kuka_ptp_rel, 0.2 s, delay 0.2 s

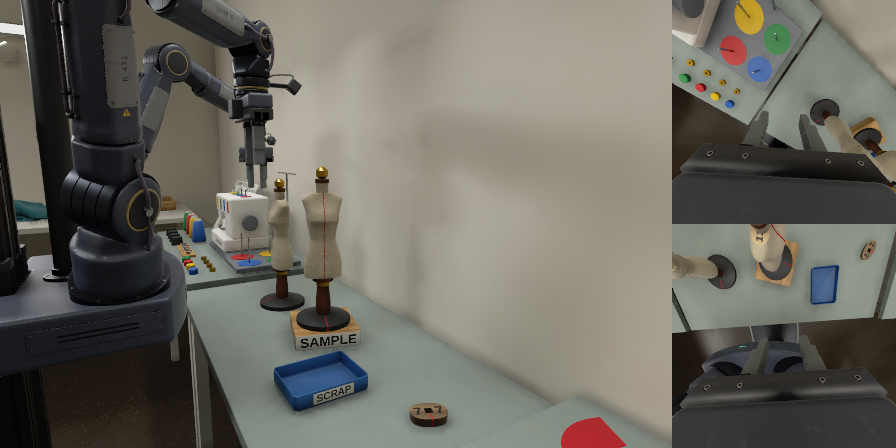R joints -43 2 -10 106 -17 83 37, 317 -124 422, 0 0 -100, 0 -100 0, 44. L joints -24 28 -53 84 5 70 4, 473 368 333, 0 0 -100, 49 -87 0, 44. Torso joints 529. Base. Camera 71 -928 429, 47 87 -17, 88 -47 0

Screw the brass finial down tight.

; hold
